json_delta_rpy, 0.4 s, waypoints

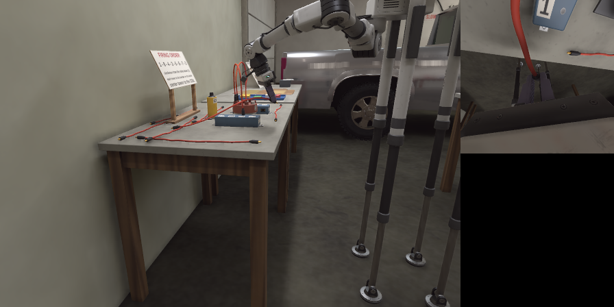R 613 107 929, -35 -15 -92, 42 -91 -1, 14. Base. Camera 450 1411 1102, 26 -92 -31, -96 -26 -3

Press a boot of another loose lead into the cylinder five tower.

{"arm": {"position": {"x": 14.1, "y": -112.3, "z": 31.3}, "rotation": {"roll": 11.4, "pitch": -24.3, "yaw": 2.1}, "grip": 0.00}, "base": {"forward": 0.0, "left": -0.2, "turn_left": 0.0}}
